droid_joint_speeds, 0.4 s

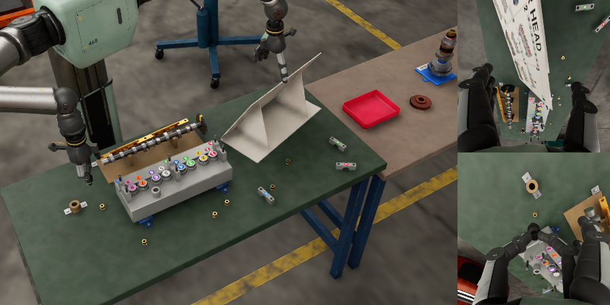R joints 105 68 -115 132 -77 -4 18, 384 -304 178, 1 1 -100, -69 72 0, 6, tips 0 -11 144, 23 79 145, 0 13 146, -23 78 145. L joints 134 45 -140 92 -73 28 -66, 564 392 321, 1 0 -100, 97 -24 1, 126, tips 0 76 145, 23 -74 147, 0 -74 147, -23 -74 147. Torso joints 853. Base. Camera 1505 -797 1438, -49 50 -72, 72 70 0

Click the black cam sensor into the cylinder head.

[0.34, -0.87, -0.16, -0.52, 0.24, 0.46, 0.31, 1.00, 0.000, 0.000, 0.000, 0.000, 0.000, 0.000, 0.000, 0.000, 0.000, 0.000, 0.000, 0.000, 0.01, 0.00, 0.00, 0.00, -0.01, 0.00, 0.00, 0.00, 0.000, 0.000, 0.000, 0.000, 0.000, 0.000, 0.000, 0.000, 0.000, 0.000, 0.000, 0.000, -0.002, 0.000, 0.000, 0.000]
